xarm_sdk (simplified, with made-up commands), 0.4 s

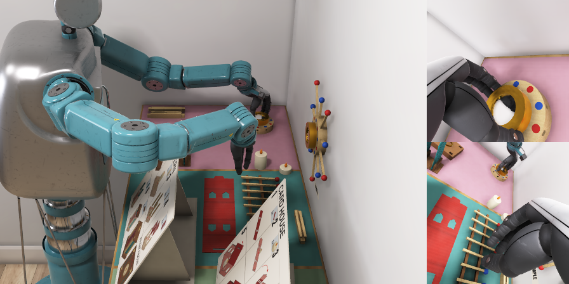R 491 -269 191, -1 0 -100, 45 89 0, 12, tips 15 33 125, 21 60 125, 4 60 125. L 668 244 43, -1 0 -100, -72 -69 1, 64, tips 16 -8 124, 21 -88 126, 4 -87 125. Base. Camera 191 -1539 1067, 15 84 -52, 99 -17 1
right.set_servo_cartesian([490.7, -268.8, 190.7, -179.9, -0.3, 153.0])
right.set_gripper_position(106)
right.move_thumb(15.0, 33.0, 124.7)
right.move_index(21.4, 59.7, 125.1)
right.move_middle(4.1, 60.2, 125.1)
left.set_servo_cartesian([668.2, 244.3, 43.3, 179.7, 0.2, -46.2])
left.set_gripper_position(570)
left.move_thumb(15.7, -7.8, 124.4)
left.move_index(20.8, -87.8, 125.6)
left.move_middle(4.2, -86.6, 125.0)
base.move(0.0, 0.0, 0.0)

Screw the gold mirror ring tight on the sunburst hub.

right.set_servo_cartesian([490.9, -268.7, 190.6, -179.9, -0.3, 153.0])
right.move_thumb(14.9, 33.1, 124.7)
right.move_index(21.5, 59.9, 125.2)
right.move_middle(4.1, 59.8, 124.8)
left.set_servo_cartesian([667.5, 244.9, 36.4, 179.6, 0.0, -95.4])
left.set_gripper_position(417)
left.move_thumb(16.6, -35.9, 120.4)
left.move_index(20.1, -68.8, 124.6)
left.move_middle(4.0, -74.8, 124.0)
